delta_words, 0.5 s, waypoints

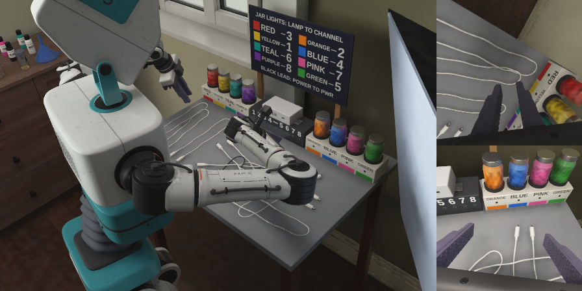R 149 915 1086, 62 68 39, 47 7 -88, 128. L -198 909 1451, 31 92 24, 12 -29 95, 26. Base. Camera 1801, -5 62 78, 100 9 0

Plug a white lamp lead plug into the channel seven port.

R down 4 near 19 tipnear 4 cw 2 L right 0 B500500500
